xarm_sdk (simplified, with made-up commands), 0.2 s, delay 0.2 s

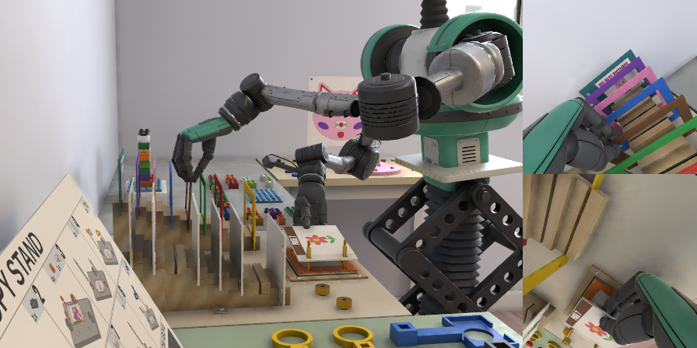R 358 110 54, 15 98 -14, 9 -16 -98, 0, tips 15 39 124, 22 52 126, 4 52 124, -13 50 122, -28 50 109. L 598 71 165, 19 0 -98, -98 0 -19, 0, tips 15 -38 124, 21 -52 126, 4 -53 125, -13 -52 122, -28 -50 110. Base. Camera 664 1334 391, -17 -97 -17, -99 17 1
right.set_servo_cartesian([358.0, 110.3, 54.5, -98.2, -6.2, -7.7])
right.set_gripper_position(0)
right.move_thumb(15.4, 38.9, 124.1)
right.move_index(21.5, 52.3, 125.9)
right.move_middle(3.7, 51.8, 124.1)
right.move_ring(-12.7, 50.4, 121.5)
right.move_little(-27.8, 49.7, 108.8)
left.set_servo_cartesian([598.2, 70.6, 164.8, -169.2, 0.2, -90.1])
left.set_gripper_position(0)
left.move_thumb(15.3, -38.1, 124.2)
left.move_index(21.1, -51.5, 125.9)
left.move_middle(4.1, -52.6, 125.0)
left.move_ring(-12.6, -52.2, 122.2)
left.move_little(-28.1, -49.6, 109.7)
base.move(0.0, 0.0, 0.0)

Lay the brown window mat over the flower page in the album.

right.set_servo_cartesian([358.5, 111.2, 50.4, -101.3, -6.6, -7.6])
right.move_thumb(15.4, 50.9, 119.1)
right.move_index(20.5, 43.8, 122.4)
right.move_middle(3.9, 48.9, 122.5)
right.move_ring(-12.8, 48.0, 121.4)
right.move_little(-27.7, 49.6, 108.8)
left.set_servo_cartesian([597.8, 70.4, 176.7, -170.9, -0.3, -92.4])
left.move_thumb(17.3, -54.4, 117.7)
left.move_index(20.3, -41.0, 121.9)
left.move_middle(4.4, -49.1, 123.4)
left.move_ring(-11.9, -48.9, 120.9)
left.move_little(-27.9, -48.9, 109.5)
